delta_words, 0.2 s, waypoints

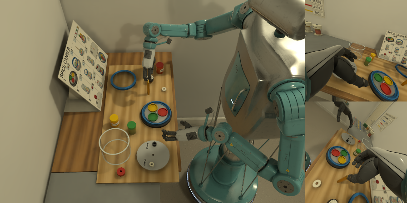R -23 1014 956, 2 100 -4, -29 -3 -96, 33, tips 15 20 125, 24 68 125, 6 68 125. L 82 1028 658, -43 57 69, 85 0 53, 80, tips 15 0 125, 21 -94 126, 4 -94 125. Base. Camera 1180, -1 79 62, 100 1 0

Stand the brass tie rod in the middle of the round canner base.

R left 7 away 8 tipaway 1 ccw 14 tipleft 1 close 3t500502500i500499500m500500500 L right 0t500500500i500500500m500501500 B500500500
